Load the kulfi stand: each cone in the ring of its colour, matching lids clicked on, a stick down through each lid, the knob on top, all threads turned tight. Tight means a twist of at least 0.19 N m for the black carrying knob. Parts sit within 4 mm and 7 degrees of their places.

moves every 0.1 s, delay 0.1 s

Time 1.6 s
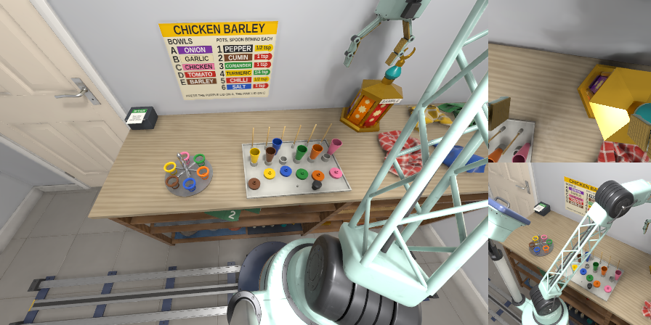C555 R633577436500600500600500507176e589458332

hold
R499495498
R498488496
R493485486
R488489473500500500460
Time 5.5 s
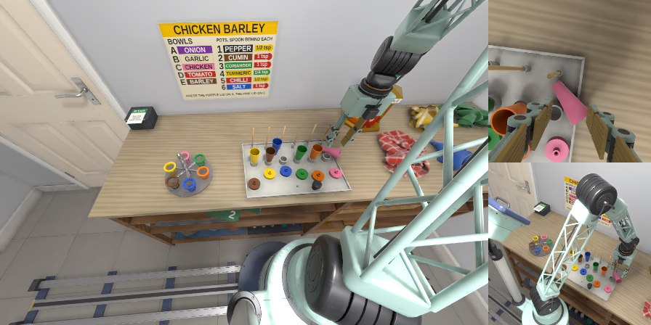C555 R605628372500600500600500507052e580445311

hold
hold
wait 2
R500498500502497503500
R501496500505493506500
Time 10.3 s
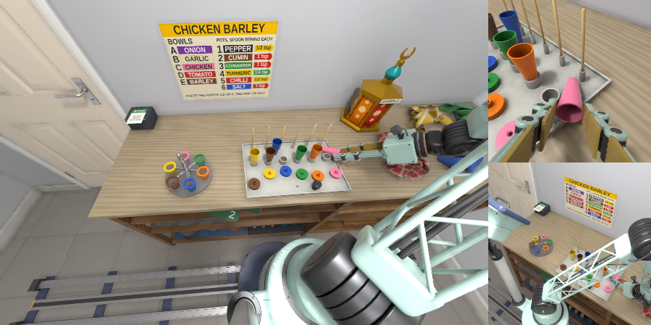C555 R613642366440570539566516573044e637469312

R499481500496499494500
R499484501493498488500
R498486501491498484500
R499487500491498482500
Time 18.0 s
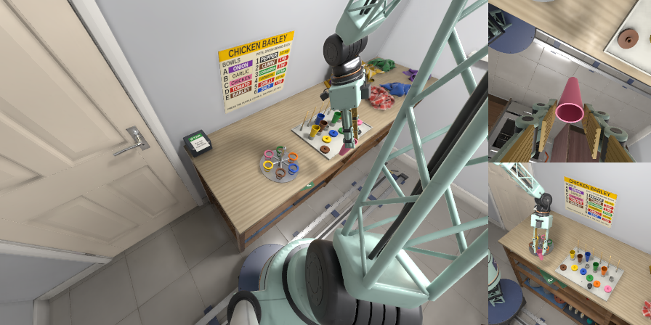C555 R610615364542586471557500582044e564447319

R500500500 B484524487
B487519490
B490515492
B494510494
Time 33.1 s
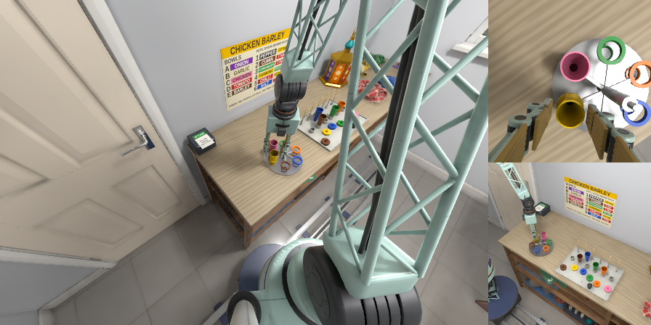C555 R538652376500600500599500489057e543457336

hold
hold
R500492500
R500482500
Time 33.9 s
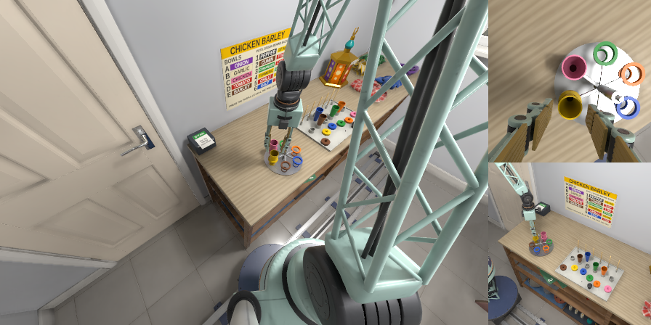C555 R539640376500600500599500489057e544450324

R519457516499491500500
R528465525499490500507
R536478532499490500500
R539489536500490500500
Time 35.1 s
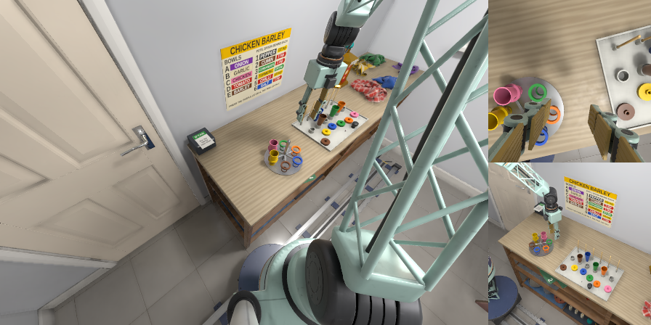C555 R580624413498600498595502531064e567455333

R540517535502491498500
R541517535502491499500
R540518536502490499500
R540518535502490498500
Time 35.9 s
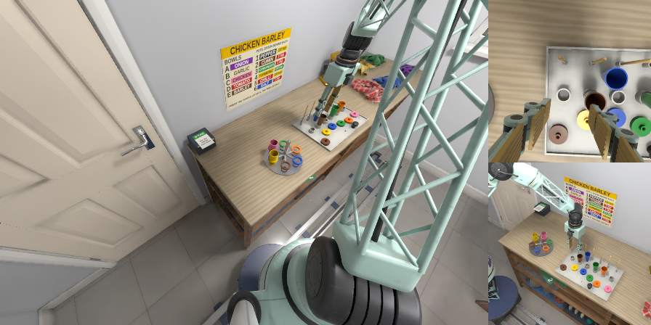C555 R613638443499600498582502556064e587478357

R517511515503496498500
R510508510502497498500
R504505504
hold
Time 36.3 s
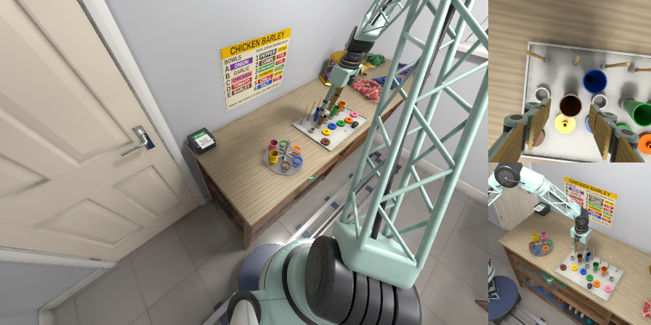C555 R621642449499600499578502562064e592485362

hold
R500500500
R500502500
R499507500
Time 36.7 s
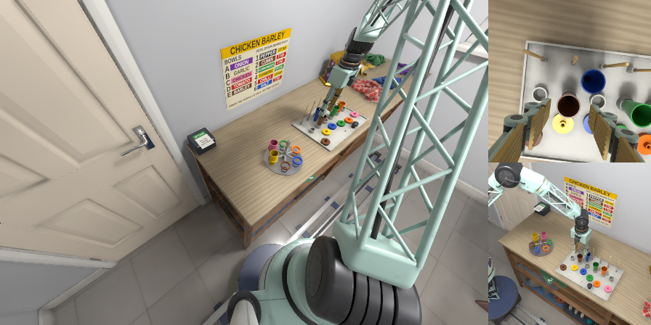C555 R621643449500600500578500562064e592485362

R498513500
R499518500
R499519500
R500516500
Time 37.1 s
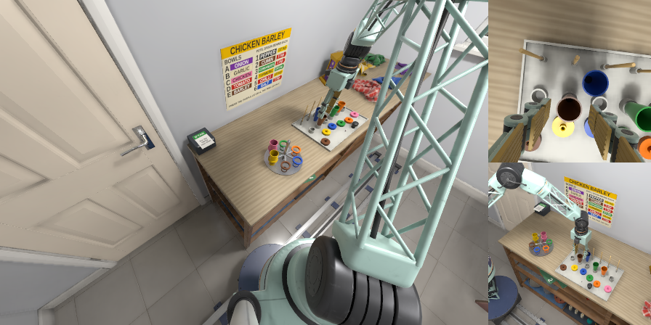C555 R620648449500600500578500562064e592487364

R500510500501500500500
R500504500
hold
hold
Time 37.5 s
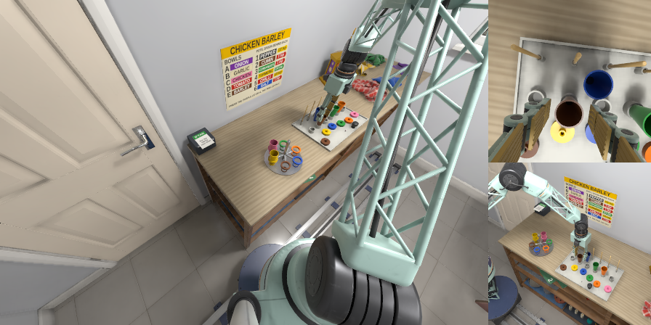C555 R620653450500600500578500562065e593489366

R500499499500500500474
hold
R500500500
hold
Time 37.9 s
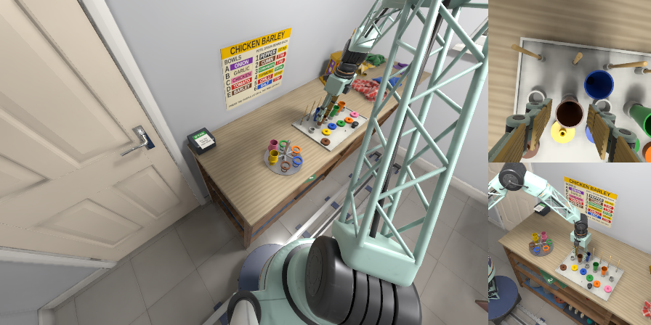C555 R620653449500600500578500562054e593489366

hold
hold
R500500500500500500492
hold
hold
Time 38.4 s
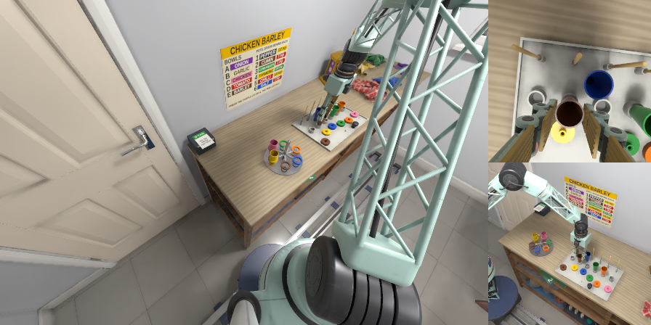C555 R620653449500600500578500562043e593489366

hold
hold
R500492500
R500482499
R496473492
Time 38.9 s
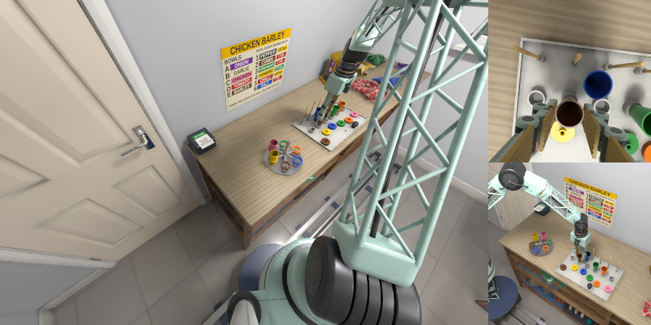C555 R620651449500600500578500562043e592489365

R491471482
R484475469
R478482458
R474490453
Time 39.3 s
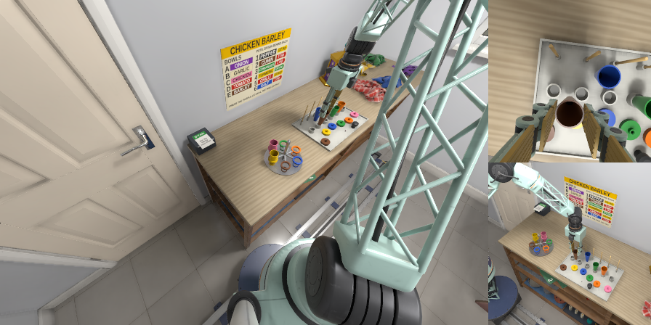C555 R615640440500600502578499562043e589478356

R471492452
R470494453
R469495454
R469496455
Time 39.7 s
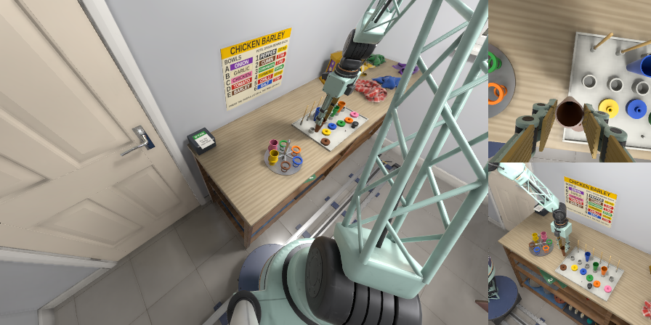C555 R603636419501600502578498562043e582465343

R467496455
R466497456
R465497457
R463498458
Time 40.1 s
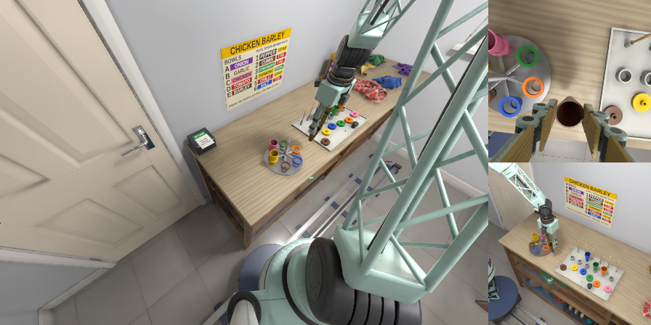C555 R589635400501600502578498562043e574455332

R463498459
R462498461
R461499462
R460499463
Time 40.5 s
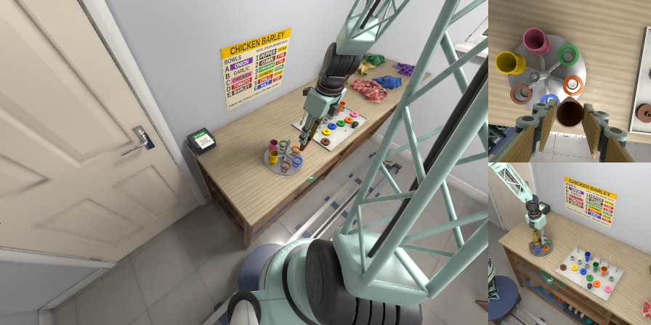C555 R573634383501600502578498562043e565449322

R462500466
R467501471
R473502478
R482503485
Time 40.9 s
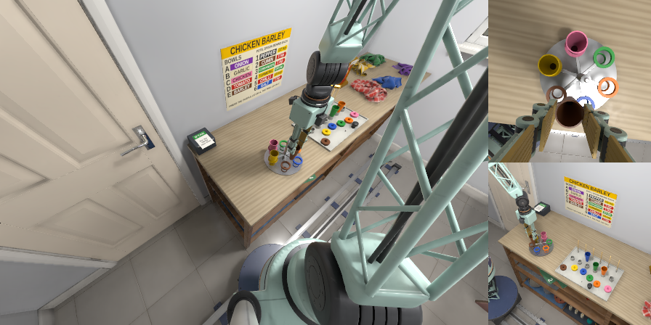C555 R558634369501600502578498562043e556444314

R489503492
R495503497
hold
hold
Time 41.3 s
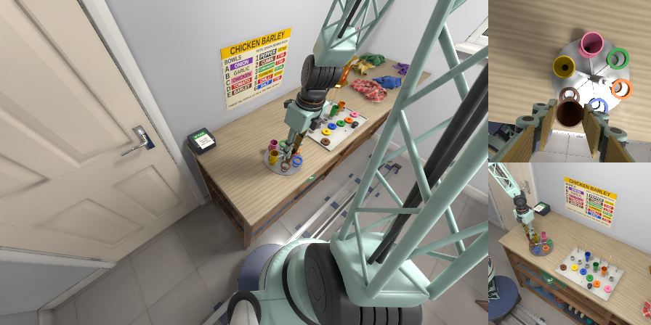C555 R554635365500600500578500562043e553444314

hold
R499508500
R499518500
R499527501
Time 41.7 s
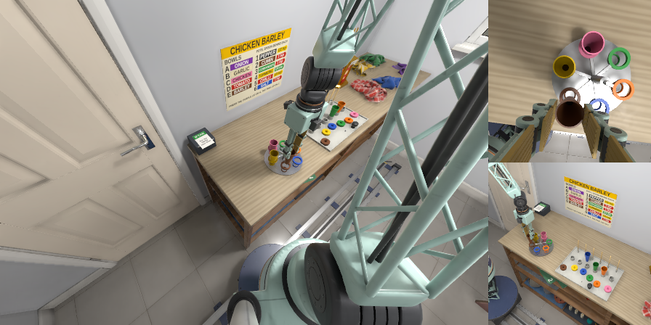C555 R554637366500600500578500562043e554445315

R500530501
R500526501
R500519500
R500512499
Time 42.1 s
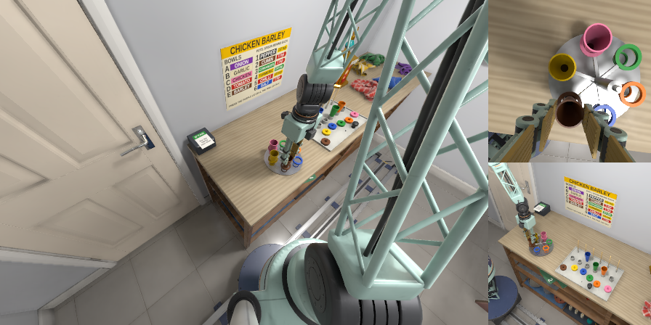C555 R554648366500600500578500562043e554451328

R500510500
hold
hold
R500500500
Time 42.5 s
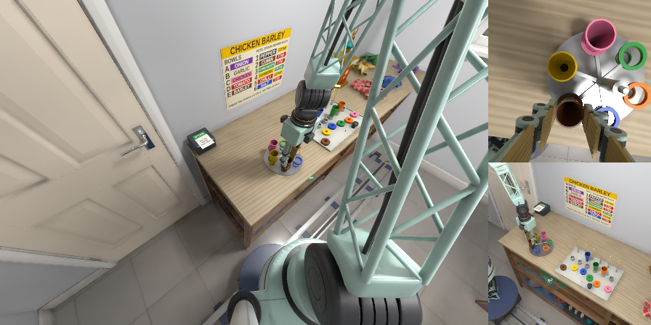C555 R554652366500600500578500562043e554454333

hold
hold
hold
R500500500500500500514
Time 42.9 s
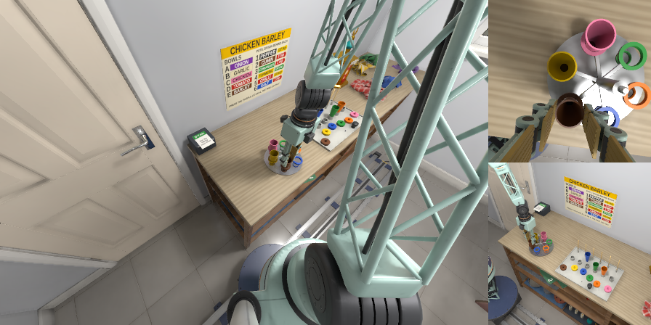C555 R554652366500600500578500562043e554454333

hold
hold
hold
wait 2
R500492500
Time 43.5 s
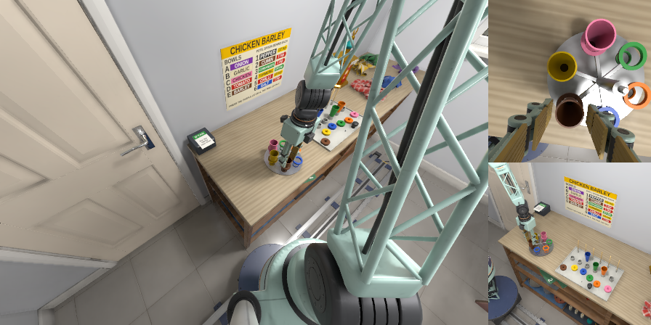C555 R554652366500600500578500562058e554454333

R502483501
R509475506
R518475515
R528479525
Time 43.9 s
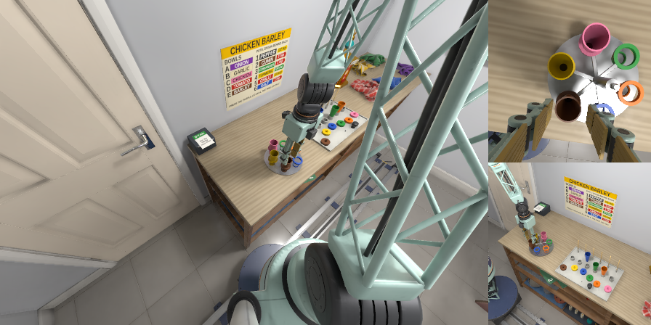C555 R555646367500600500578500563058e555450326

R535485533500500500507
R538489539
R537491541500500499500
R534493543
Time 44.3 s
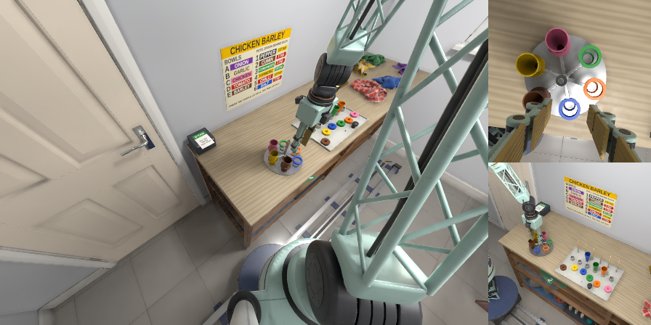C555 R569638380498600500578501563065e563450324

R533494544
R532495546
R529495547
R528496548
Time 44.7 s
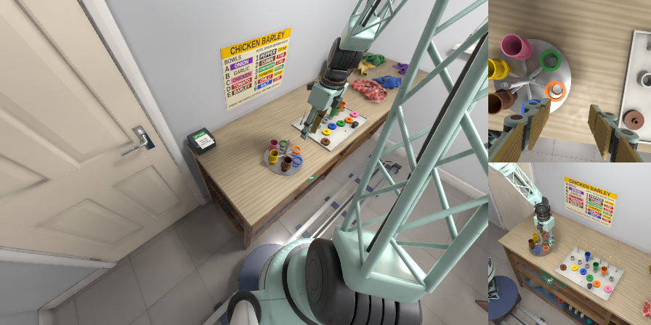C555 R581635396498600499578502563065e570455332

R527496548
R526496548
R526496549
R526497550
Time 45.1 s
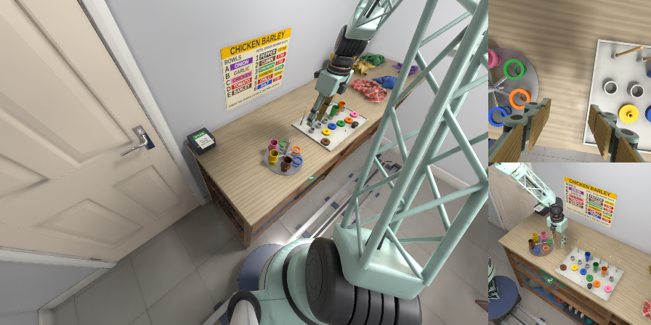C555 R594633418499600498578502563065e576462341

R525498550
R525498549
R526499549
R527500549
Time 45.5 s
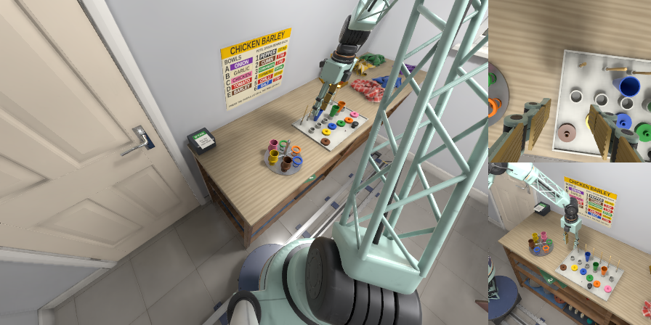C555 R605631439499600498578502563065e582472352

R526502548
R525507545
R523513539
R514522523
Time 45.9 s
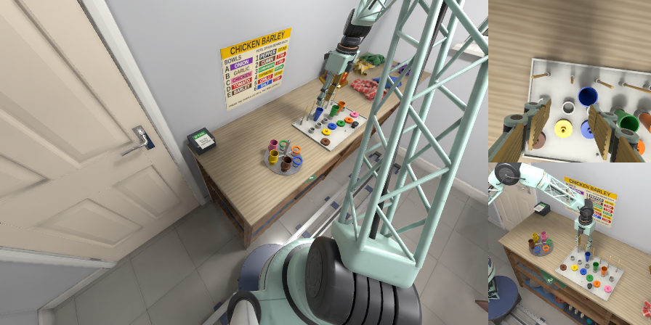C555 R616631459499600498578502563065e588486364

R505527508
R500524501
R499516500
R499507500
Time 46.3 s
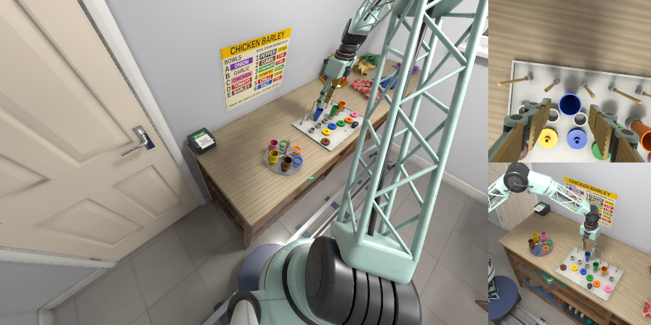C555 R620641465499600499578501563065e591494370

hold
R500501500
hold
R500501500
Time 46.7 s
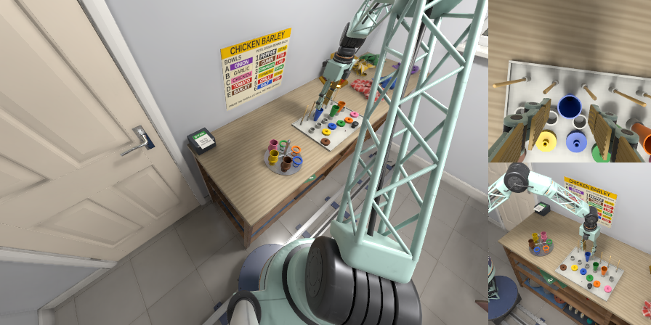C555 R620643465500600500578500563065e591494370

R500507500
R500514500
R500519500
R500519500
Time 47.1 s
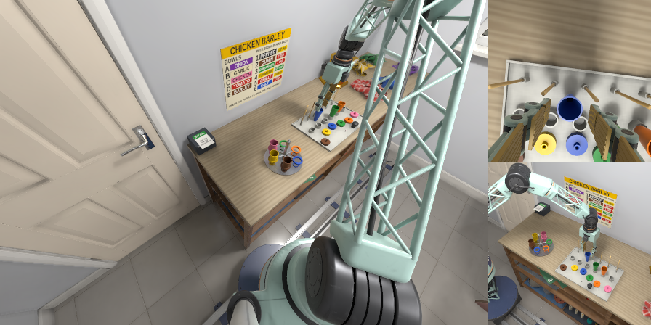C555 R620647465500600500578500563065e591495371

R500514500
R500509500
R500504500
hold
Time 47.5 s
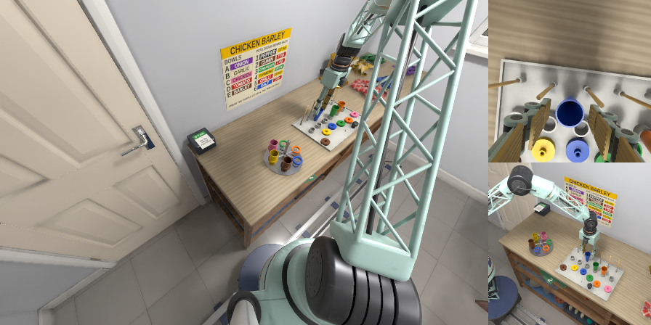C555 R620652465500600500578500563065e592499374

hold
R500500500500500500474
hold
hold
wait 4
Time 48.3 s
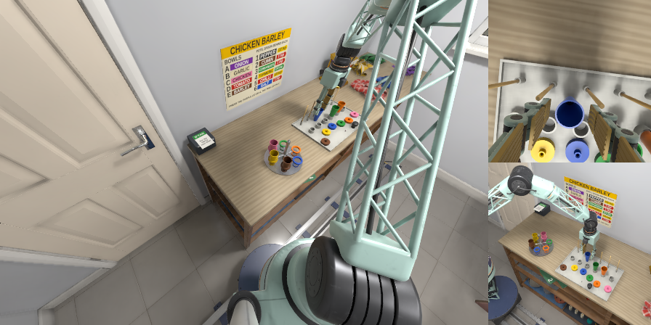C555 R620653465500600500578500563064e592499374

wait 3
R500500500500500500493
hold
hold
R500500500500500500504
hold
hold
R500491500
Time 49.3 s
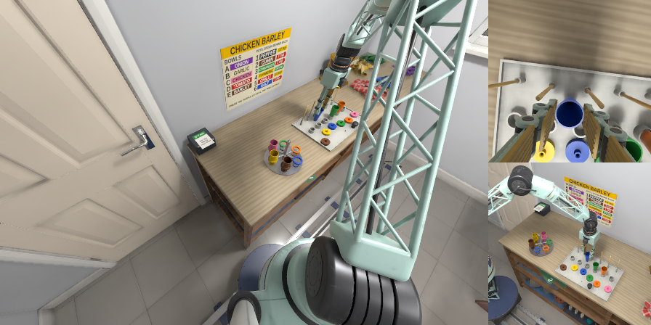C555 R620653465500600500578500563043e592499374

R500482500
R500469500
R500462499
R496457492
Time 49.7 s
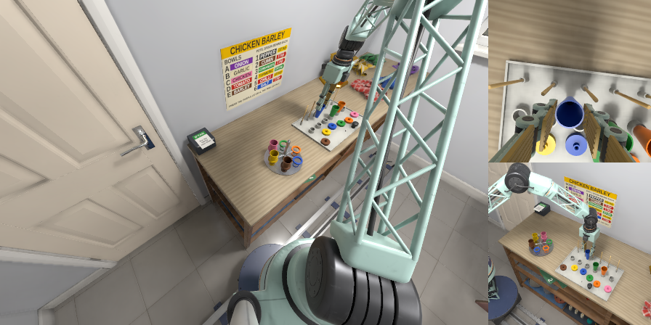C555 R620643465500600501578500563043e591495371

R492460485
R484472471499501500500
R478485459
R475495453499501500500
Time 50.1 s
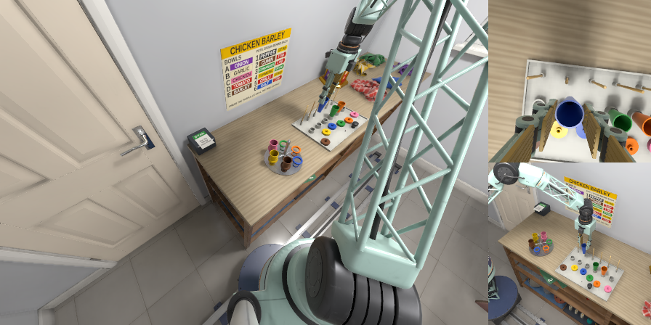C555 R616630458500600501578499562043e587483362

R474497452498502500500
R474500453
R474501453497501501500
R474502452
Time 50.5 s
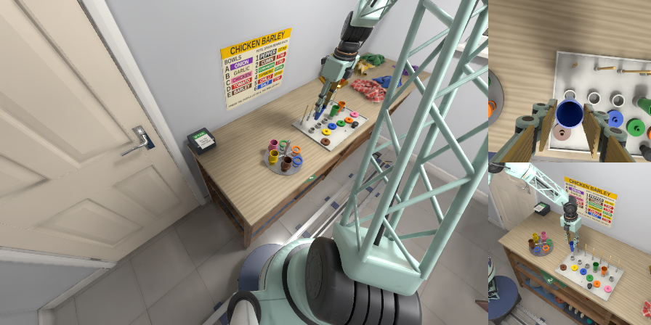C555 R605628438501600502580498560043e580468348

R474503452498501501500
R474503453498502501500
R474504453
R474504453
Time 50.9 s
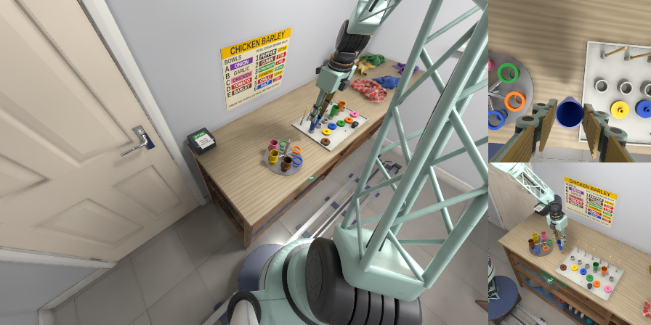C555 R593629415501600502581498559043e574459337

R475504453498501501500
R475504453498502501500
R475505453
R475505454498501501500
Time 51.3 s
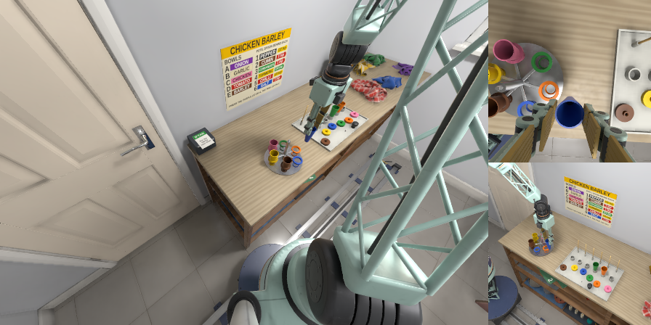C555 R582631395501600502582498557043e569452327

R476505457498501502500
R480505464498501502500
R485505472
R490505481498501501500
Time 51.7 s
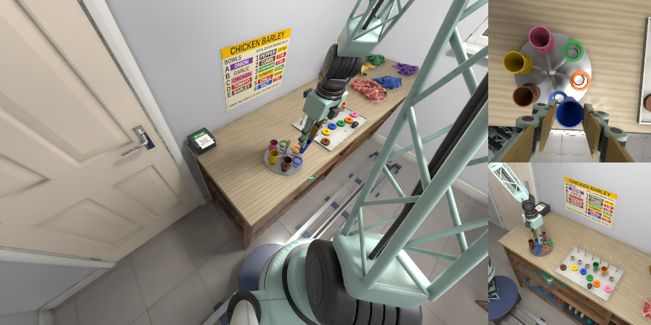C555 R574633379501600502583498556043e564447319

R494505488
hold
hold
R500500500
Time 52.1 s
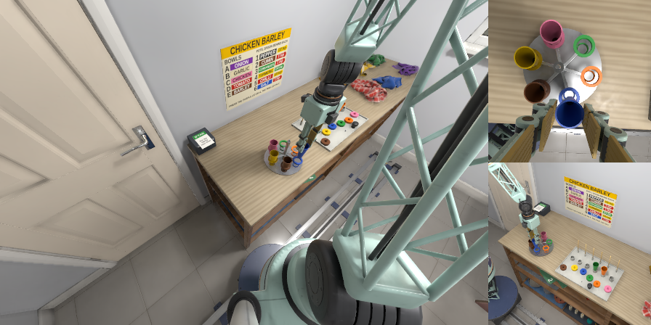C555 R571635374500600501583499555043e563446317

hold
R500502500
R500509500
R499518501
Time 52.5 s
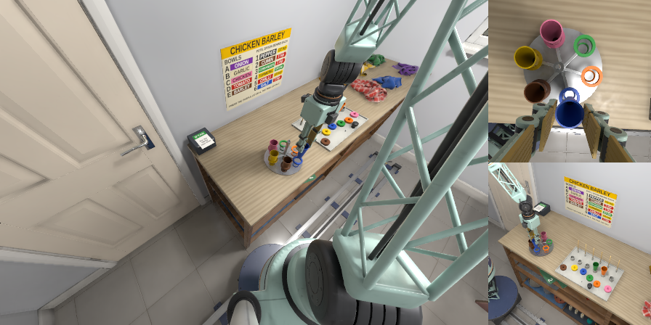C555 R571635374500600500583500555043e563446318

R499526501
R500530500
R500527499
R500520499500500500500
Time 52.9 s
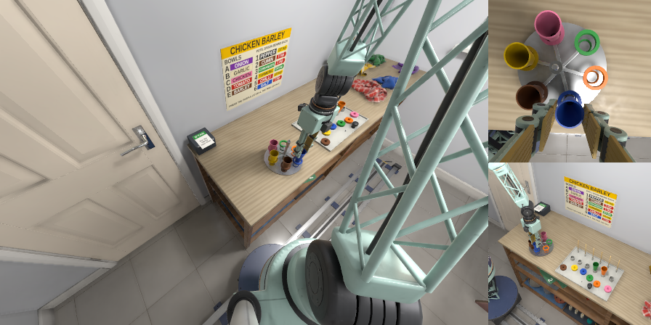C555 R570645374500600500583500555043e564452328

R500513500
R500509501
R500504500
hold
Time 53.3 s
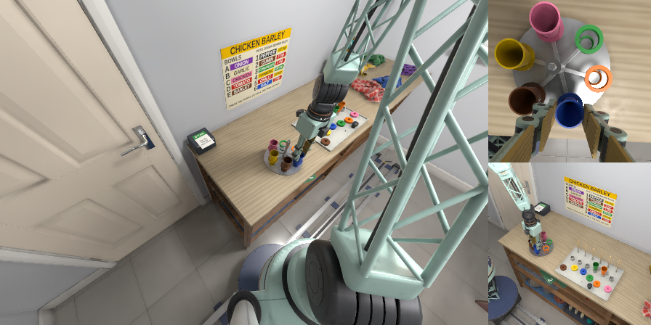C555 R570652374500600500583500555043e565456335

hold
hold
R500500500500500500514
hold
hold
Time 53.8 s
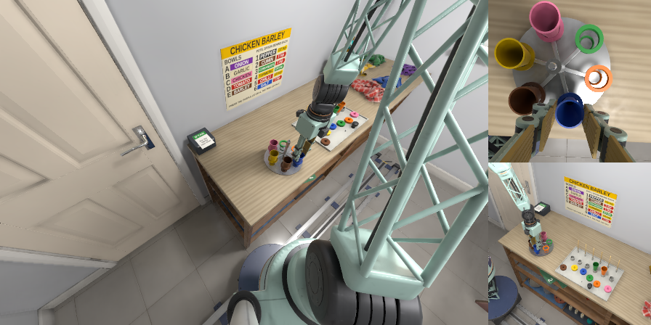C555 R570652374500600500583500555043e565456335

hold
hold
hold
hold
R500492500
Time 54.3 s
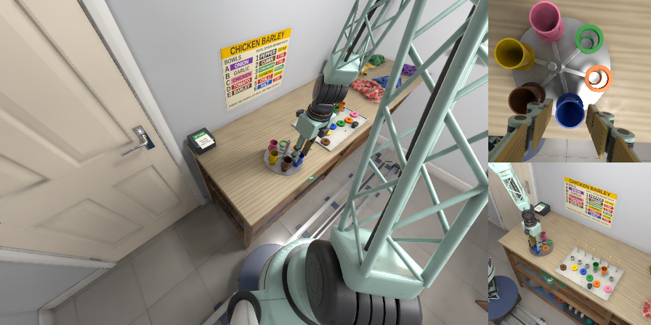C555 R570652374500600500583500555058e565456335

R501483502
R508476510500502500500
R517477522500505500500
R526483533500508500500
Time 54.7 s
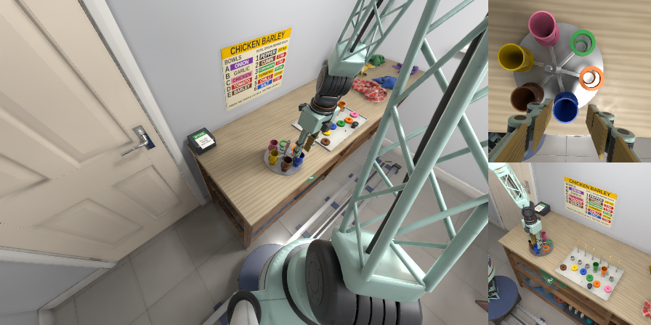C555 R573645377500600500584500554058e565453330

R532489541500509500506
R535495544500509500500
R536497544500509499500
R535498544501509499500
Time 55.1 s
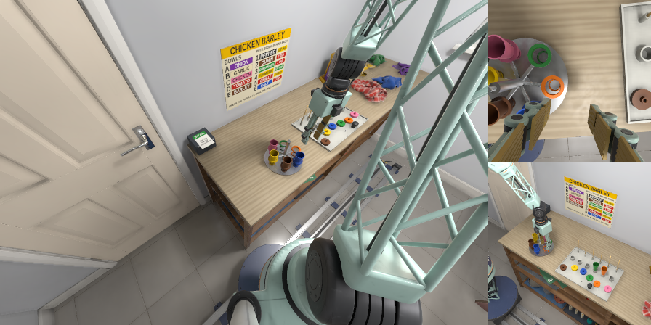C555 R586640393499600499591501542064e572455332

R535499545501509499500
R535500545501509498500
R535501545502509498500
R535502544502509498500
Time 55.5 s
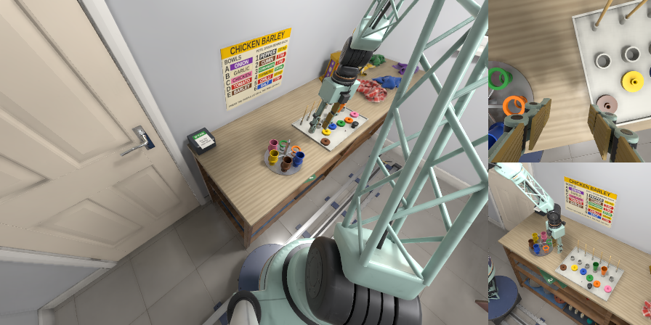C555 R601639413499600498595502530064e580463341

R536502544502509499500
R535502545502509499500
R535502544502509498500
R535502545502508498500
